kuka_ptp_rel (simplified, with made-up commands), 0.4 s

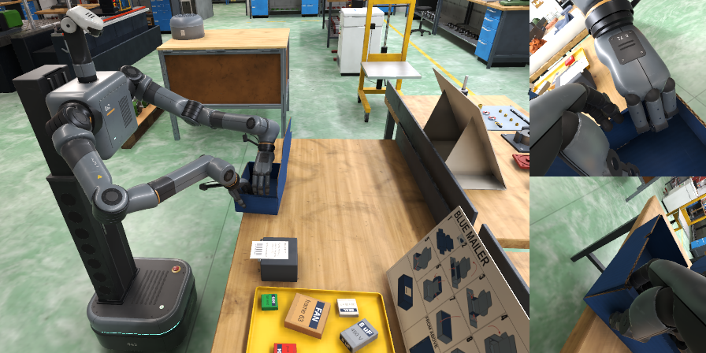R joints 36 47 -51 104 62 -54 -40, 572 -93 43, 30 -11 -95, 8 99 -9, 4, tips 16 47 122, 25 68 124, 6 67 124, -14 66 120. L joints 58 11 -34 56 72 -79 -56, 632 -42 93, -4 0 -100, 6 100 0, 56, tips 17 -11 124, 27 -83 125, 6 -83 124, -16 -83 121. Torso joints 675. Base. Camera 763 -1159 843, -8 84 -53, 100 8 -4

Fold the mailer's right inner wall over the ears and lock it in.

R: GRIP(0.4)
R: SET_thumb({thumb_x 0.9, thumb_y 5.8, thumb_z -3.7})
R: SET_index({index_x -1.0, index_y -3.4, index_z -1.0})
R: SET_middle({middle_x 0.0, middle_y -1.0, middle_z -0.5})
L: PTP_REL {A1 0.67, A2 0.07, A3 0.27, A4 0.52, A5 0.27, A6 -0.95, A7 0.45}
L: GRIP(56.4)
